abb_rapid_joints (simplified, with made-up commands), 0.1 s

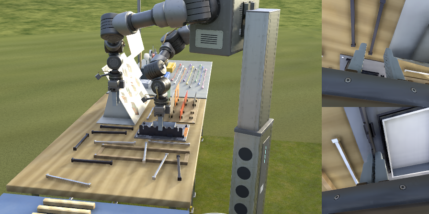R joints 58 -18 -116 73 -67 -25 -18, 308 95 46, 0 0 -100, 35 -94 0, 3. L joints 78 7 -113 68 -63 -2 -7, 557 110 137, 0 0 -100, 36 -93 0, 34. Torso joints 920. Base. Camera -553 1608 708, 47 -83 -31, -87 -50 1
T_ROB_R: MoveAbsJ [58.0,-18.3,-116.1,72.7,-66.6,-24.6,-17.6], v10, fine, tool0;
T_ROB_R: g_MoveTo 2.7;
T_ROB_L: MoveAbsJ [78.2,7.5,-113.2,67.8,-62.9,-2.1,-6.8], v10, fine, tool0;
T_ROB_L: g_MoveTo 34.3;
Set_torso [920.0];
Set_base [0.0,0.0,0.0];

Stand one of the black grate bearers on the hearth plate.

T_ROB_R: MoveAbsJ [57.9,-18.4,-116.1,72.2,-66.6,-24.1,-17.9], v20, fine, tool0;
T_ROB_R: g_MoveTo 17.7;
